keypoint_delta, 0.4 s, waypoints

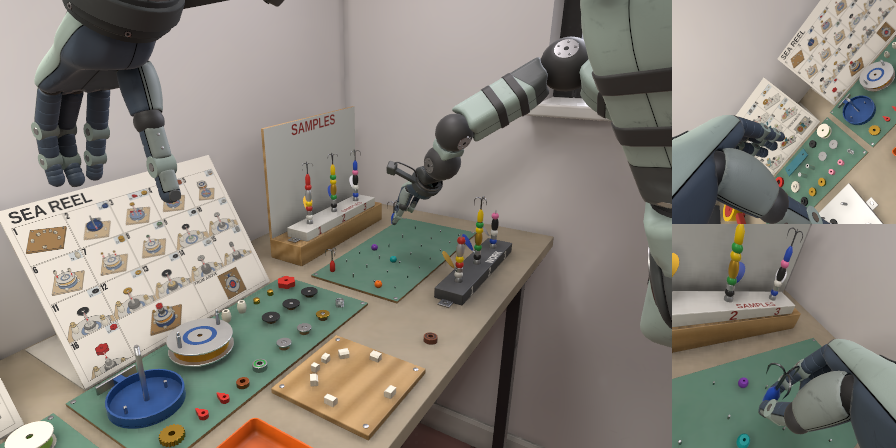R 122 404 1075, -43 90 5, 10 -1 100, 2, tips 13 29 105, 13 49 106, 6 37 54, -8 35 48. L -152 95 348, 1 100 -1, 81 -1 -59, 81, tips 13 10 103, 18 -89 104, 3 -89 105, -11 -90 102. Base. Camera 1294, -1 36 93, 100 3 0

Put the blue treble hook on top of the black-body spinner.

R648467511504500504503500495t501508498i502492498m500500500r500500500 L500500500 B500500500
